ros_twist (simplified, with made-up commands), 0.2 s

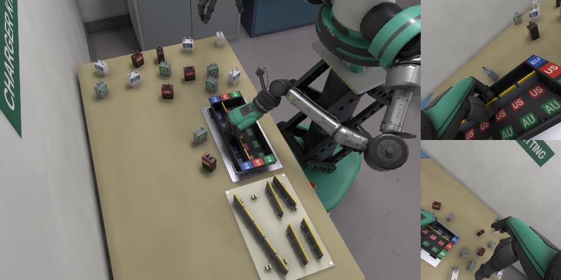R 452 -128 1131, 0 0 -100, 100 0 0, 96, tips 15 -12 123, 21 106 124, 4 106 125, -13 107 122, -28 104 102. L 496 84 836, 9 -3 -100, -99 11 -9, 1, tips 16 -39 124, 24 -55 125, 7 -55 125, -10 -43 56, -22 -42 51. Base. Camera 857 701 1751, -24 -54 -80, -92 40 0

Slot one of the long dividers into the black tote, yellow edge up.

right_twist: {linear: {x: 0.000, y: 0.000, z: 0.000}, angular: {x: 0.00, y: 0.00, z: 0.00}}
right_gripper: {position: 0.096}
right_thumb: {thumb_x: 0.000, thumb_y: 0.000, thumb_z: 0.000}
right_index: {index_x: 0.000, index_y: 0.000, index_z: 0.000}
right_middle: {middle_x: 0.000, middle_y: 0.000, middle_z: 0.000}
right_ring: {ring_x: 0.000, ring_y: 0.000, ring_z: 0.000}
right_little: {little_x: 0.000, little_y: 0.000, little_z: 0.000}
left_twist: {linear: {x: -0.001, y: 0.000, z: 0.005}, angular: {x: 0.00, y: 0.00, z: 0.00}}
left_gripper: {position: 0.007}
left_thumb: {thumb_x: -0.001, thumb_y: 0.019, thumb_z: 0.001}
left_index: {index_x: 0.000, index_y: -0.017, index_z: 0.000}
left_middle: {middle_x: 0.001, middle_y: -0.020, middle_z: 0.000}
left_ring: {ring_x: 0.000, ring_y: 0.000, ring_z: 0.000}
left_little: {little_x: 0.000, little_y: 0.000, little_z: 0.000}
cmd_vel: {linear: {x: 0.000, y: 0.000}, angular: {z: 0.00}}
